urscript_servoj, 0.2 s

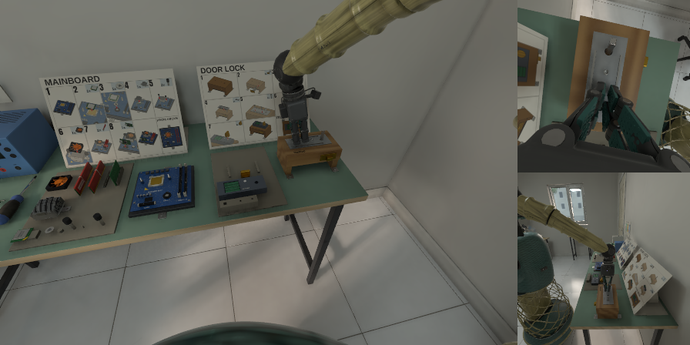R joints 137 0 30 90 140 61 121, 791 -21 909, 5 -24 -97, -97 -25 1, 8. Torso joints 489. Camera 133 13 1343, 73 12 -68, 16 -99 0
servoj([2.3833, 0.0000, 0.5192, 1.5659, 2.4488, 1.0631, 2.1202])
rq_move(238)
set_torso([0.489])

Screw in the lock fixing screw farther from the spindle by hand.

servoj([2.3805, -0.0649, 0.4451, 1.4997, 2.6362, 1.1526, 2.5003])
rq_move(255)
